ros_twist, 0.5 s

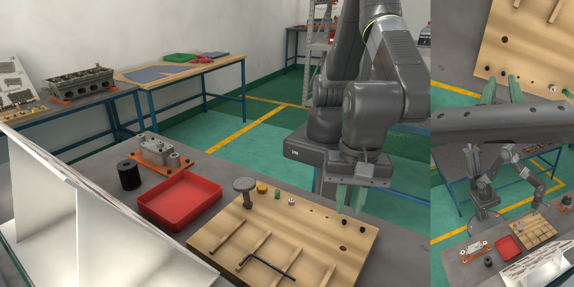R 560 228 65, -1 0 -100, 42 -91 0, 22. Base. Camera 1056 329 465, -65 -60 -46, -65 76 -7

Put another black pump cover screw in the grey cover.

twist: {linear: {x: 0.001, y: -0.003, z: -0.021}, angular: {x: 0.00, y: 0.00, z: 0.00}}
gripper: {position: 0.022}
cmd_vel: {linear: {x: 0.000, y: 0.000}, angular: {z: 0.000}}
